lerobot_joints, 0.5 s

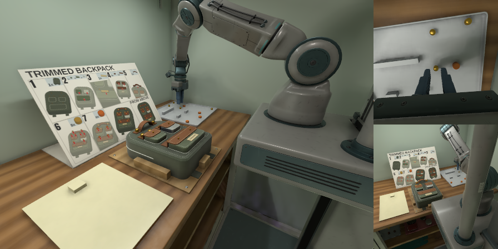R joints -5 63 -44 83 50 55 -54, 617 -219 48, 0 0 -100, 2 -100 0, 21. Torso joints 554. Base. Camera 94 587 324, 46 -79 -40, -86 -51 3
{"j1.pos": -4.9, "j2.pos": 63.1, "j3.pos": -44.3, "j4.pos": 82.6, "j5.pos": 49.6, "j6.pos": 54.9, "j7.pos": -54.3, "grip.pos": 19, "t1.pos": 554.3, "forward.pos": 0.0, "left.pos": 0.0, "turn_left.pos": 0.0}

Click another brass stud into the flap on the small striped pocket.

{"j1.pos": -3.8, "j2.pos": 65.4, "j3.pos": -42.4, "j4.pos": 82.1, "j5.pos": 50.7, "j6.pos": 52.6, "j7.pos": -54.8, "grip.pos": 19, "t1.pos": 554.4, "forward.pos": 0.0, "left.pos": 0.1, "turn_left.pos": 0.0}
